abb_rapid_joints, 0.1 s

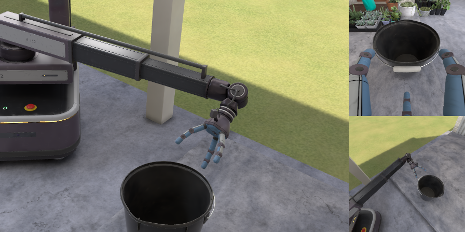R joints -55 258 235 -57 -99 -144, 724 620 394, 59 -60 -53, -81 -41 -42, 142, tips 0 -82 147, 71 41 147, -71 41 147. Torso joints 45. Camera 1841 249 1312, -81 20 -55, 18 98 9
MoveAbsJ [-55.5,258.1,234.8,-57.2,-99.4,-143.9], vmax, fine, tool0;
g_MoveTo 142.1;
Set_thumb [0.0,-81.8,146.7];
Set_index [70.7,40.8,146.7];
Set_middle [-70.7,40.8,146.7];
Set_torso [45.2];

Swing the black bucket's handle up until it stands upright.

MoveAbsJ [-54.0,256.3,233.1,-55.9,-98.2,-144.8], vmax, fine, tool0;
Set_torso [43.6];
